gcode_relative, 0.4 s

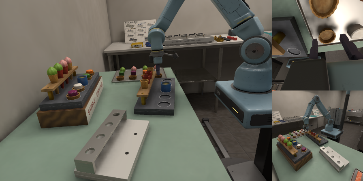R 468 -150 898, -1 1 -100, 0 -100 -1, 54. Base. Camera 529 814 1186, 6 -93 -37, -100 -4 -8

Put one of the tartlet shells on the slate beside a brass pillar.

G91 G1 X0.1 Y-2.1 Z-12.5
